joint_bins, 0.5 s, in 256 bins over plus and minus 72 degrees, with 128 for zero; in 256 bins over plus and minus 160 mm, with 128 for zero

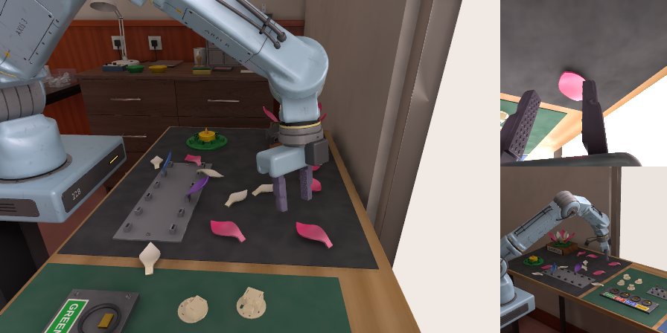R joints 32 52 34 82 -60 59 50, 666 -160 53, 12 -13 -98, 75 66 0, 45. Torso joints 428. Camera 609 -618 324, -6 90 -44, 100 7 0

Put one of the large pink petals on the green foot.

128 129 126 126 125 125 125 158 128
